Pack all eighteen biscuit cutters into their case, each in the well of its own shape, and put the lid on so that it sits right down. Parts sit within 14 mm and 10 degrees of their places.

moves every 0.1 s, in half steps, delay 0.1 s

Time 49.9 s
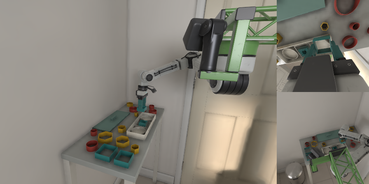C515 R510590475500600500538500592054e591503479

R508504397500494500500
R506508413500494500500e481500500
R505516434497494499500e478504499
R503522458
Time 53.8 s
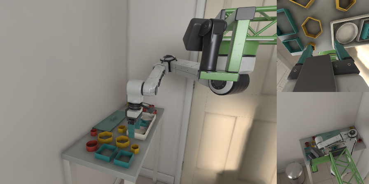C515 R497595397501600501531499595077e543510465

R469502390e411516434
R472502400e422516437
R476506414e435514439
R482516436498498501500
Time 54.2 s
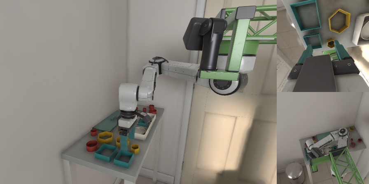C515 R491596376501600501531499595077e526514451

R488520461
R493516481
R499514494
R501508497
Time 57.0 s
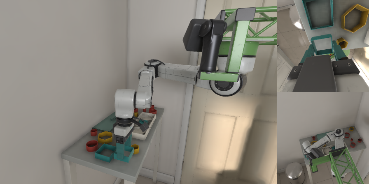C515 R490597372500600500531500595063e523515448

R531474601
R531488610e589482570
R533498613e596484566
R533500613e602486560
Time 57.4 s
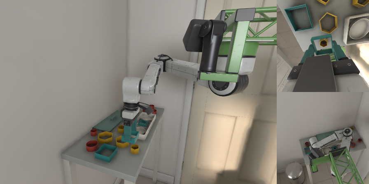C515 R495590392500600500531500595063e539509462

R533502613e600492549
R532500611e600488542
R532498611e597484533
R532500611500502500500
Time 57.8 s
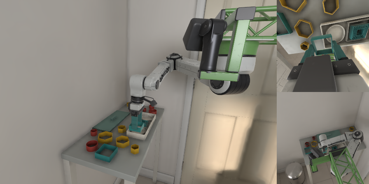C515 R502590415500600499531501595063e561506474

R532500611
R530504603
R525510588e561494508
R518516564e537500503
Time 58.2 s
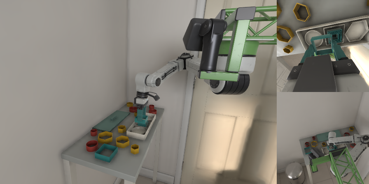C515 R509590438500600499531501595063e581505479

R512520539
R506520517
R501514506
R501506502
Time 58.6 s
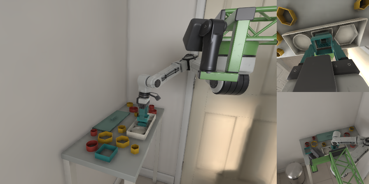C515 R512594448500600499531501595063e587506479

R500502500
hold
hold
hold
R502506499
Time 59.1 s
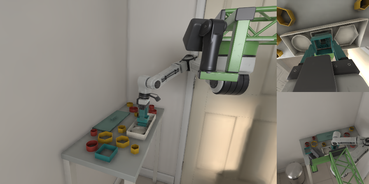C515 R512595448500600499531501595063e586507479

R502516499
R499534498
R499544498
R500536500
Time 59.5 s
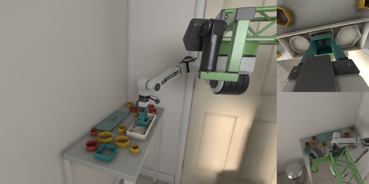C515 R512600448500600499531501595063e586510480

R500520500
R500508500
hold
hold
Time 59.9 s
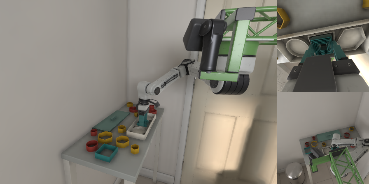C515 R512604448500600499531500595063e585514480

R500500500500500500522
hold
hold
hold
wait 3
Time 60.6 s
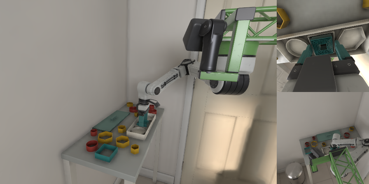C515 R512604448500600499531500595085e585514480

hold
R500496500
R500476500
R496456493e498464497
R478454464e467466492
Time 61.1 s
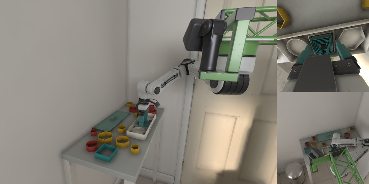C515 R512602448500600499531501595085e585513480

R458464430e432482488
R443480410e411500484
R440490405e399504477
R439498403
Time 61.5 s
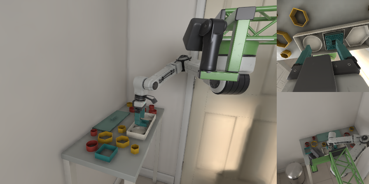C515 R504595436500600500531500595085e574509478

R439498403
R439500403
R440500401e400512451
R441500402e402506442
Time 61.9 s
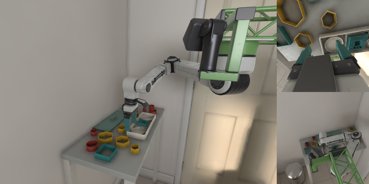C515 R491595416500600500532500595085e553512471

R439500403501502502500
R439500403
R440500405
R448506417e433512435
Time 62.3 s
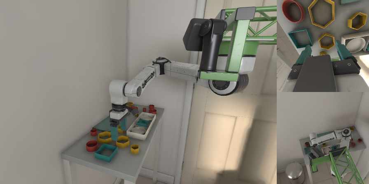C515 R479595395500600500532500595085e533514458

R457512433
R473516455
R486518476
R494516490
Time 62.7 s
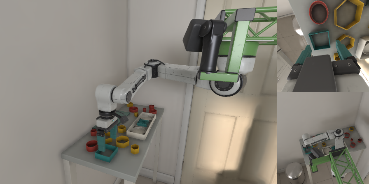C515 R469598380500600500532500595085e520518445

R498510497
R500504500
hold
hold
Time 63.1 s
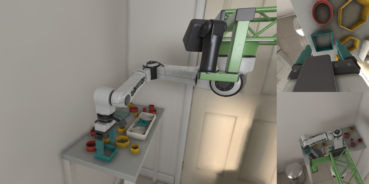C515 R469600379500600500532500595085e520519445

R501518502
R501534502
R500532500
R499516498
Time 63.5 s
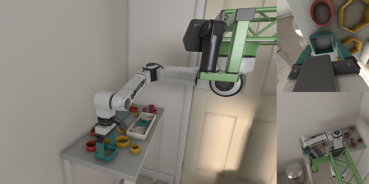C515 R469604380500600500532500595085e520522445

R500506500
hold
hold
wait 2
R500500500500500500485
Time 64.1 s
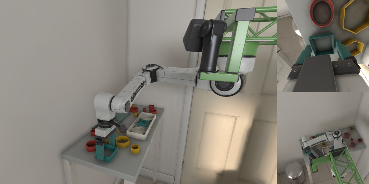C515 R469606380500600500532500595085e520523445

hold
hold
hold
hold
hold
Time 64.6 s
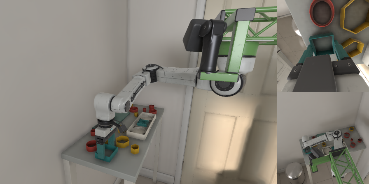C515 R469606380500600500532500595073e520523445

R502492499
R502464499
R503434505e507454508
R519426531e528442530
R539436561e551450553
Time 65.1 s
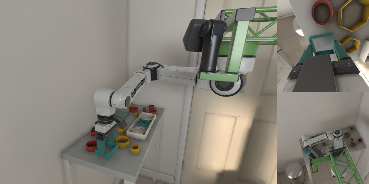C515 R469597380499600500532500595073e522516447

R553462585e569468568
R560484595e581480572
R563496600e590486572
R564498599e592488563
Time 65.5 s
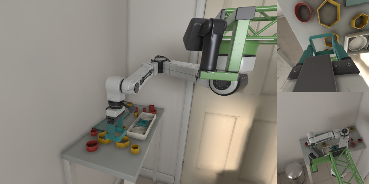C515 R480590398499600500532500595073e539510462

R564498599e599488559
R563500600e602490553
R563500600e601492544
R562500598e604486537
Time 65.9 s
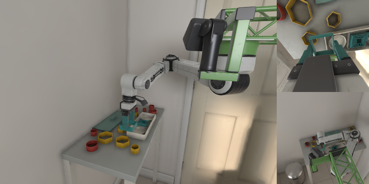C515 R494590419499600500532500595073e560508474

R562500598
R561502597
R553508585
R543514567e566498509
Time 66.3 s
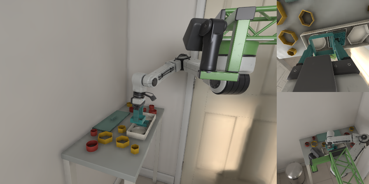C515 R505590437499600500532500595073e577507478

R527518545
R516520526502498499500
R506518510
R504510502
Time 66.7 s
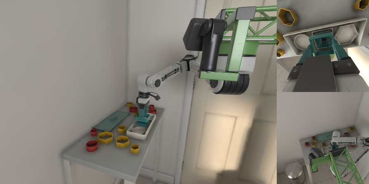C515 R511594447500600500532500595073e587508480

hold
R500500500
hold
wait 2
R499506498
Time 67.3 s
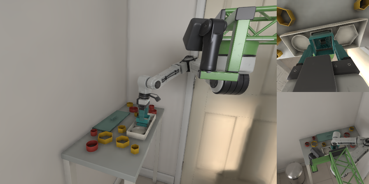C515 R512595448500600500531500595073e587509480

R499518498
R500534500
R500544500
R500536500
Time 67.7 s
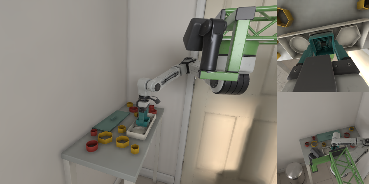C515 R512600448500600500531500595073e586512480

R500520500
R500506500
hold
hold
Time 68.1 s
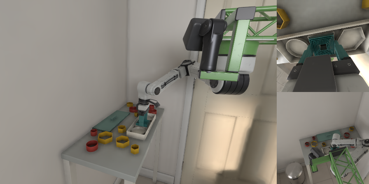C515 R512604448500600500531500595073e585516480

R502500499500500500505
hold
hold
R500500500
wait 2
